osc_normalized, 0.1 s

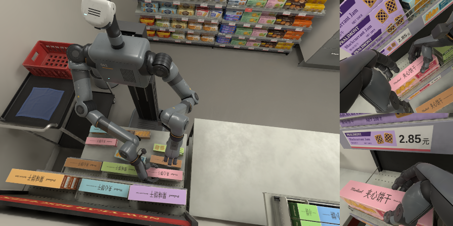R 566 276 259, -17 67 -72, 98 15 -9, 46, tips 17 13 124, 26 75 125, 6 75 124, -15 76 121. L 465 337 396, -8 -4 -100, -100 1 8, 66, tips 17 -6 124, 27 -88 125, 6 -88 125, -16 -88 121. Base. Camera 662 366 1254, -44 -7 -89, -18 98 1

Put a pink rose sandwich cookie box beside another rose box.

[-0.005, -0.001, 0.005, 0.006, -0.002, -0.001, 0.08, 0.000, -0.032, 0.000, 0.000, 0.019, 0.000, 0.000, 0.019, 0.000, 0.000, 0.012, 0.000, -0.087, -0.023, -0.146, 0.010, 0.057, -0.001, -0.37, 0.000, 0.000, 0.000, 0.000, 0.000, 0.000, 0.000, 0.000, 0.000, 0.000, 0.000, 0.000, 0.000, 0.000, 0.000]
